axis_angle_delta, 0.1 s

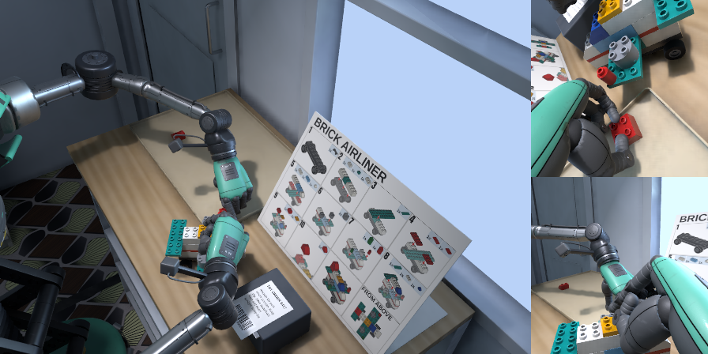R 543 35 956, -36 76 -55, 54 65 54, 0, tips 21 44 80, 17 48 124, 6 44 75, -10 40 66, -22 39 60. L 580 162 849, 0 0 -100, -31 95 0, 7, tips 17 -31 107, 18 -62 107, 7 -43 67, -10 -40 59, -21 -39 54. Base. Camera 622 -628 1717, 4 72 -69, 100 -6 0

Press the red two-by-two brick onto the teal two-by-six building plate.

right position: 0.0 0.0 0.0; thumb: 0.0 0.1 0.0; index: 0.0 0.0 0.0; middle: 0.0 0.0 0.0; ring: 0.0 0.0 0.0; little: 0.0 0.0 0.0
left position: -0.1 0.0 0.6; rotation: 0.36 0.73 -0.57 0.2; gripper: 0.0; thumb: 0.1 -1.0 -0.4; index: 0.2 0.9 -0.4; middle: 0.0 0.0 -0.2; ring: 0.0 -0.1 -0.2; little: 0.0 -0.1 -0.1
base: 0.0 0.0 0.0
